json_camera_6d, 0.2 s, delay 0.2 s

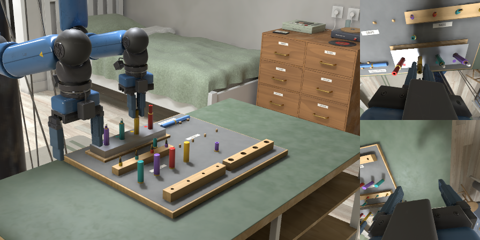R -225 59 1106, -2 93 36, -68 25 -69, 94. L -133 -23 1532, -2 93 36, -85 17 -49, 19. Base. Camera 1474, 3 -93 -36
{"right": {"position": [-0.225, 0.059, 1.106], "rotation": [0.735, 0.261, -0.626, -0.678, 0.250, -0.691], "gripper": 0.094}, "left": {"position": [-0.133, -0.023, 1.532], "rotation": [0.520, 0.318, -0.793, -0.854, 0.170, -0.492], "gripper": 0.019}, "base": [0.000, 0.000, 0.000]}

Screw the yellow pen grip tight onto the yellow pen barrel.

{"right": {"position": [-0.225, 0.059, 1.106], "rotation": [0.735, 0.262, -0.626, -0.678, 0.250, -0.691], "gripper": 0.094}, "left": {"position": [-0.133, -0.022, 1.532], "rotation": [0.981, 0.097, -0.166, -0.190, 0.349, -0.918], "gripper": 0.019}, "base": [0.000, 0.000, 0.000]}
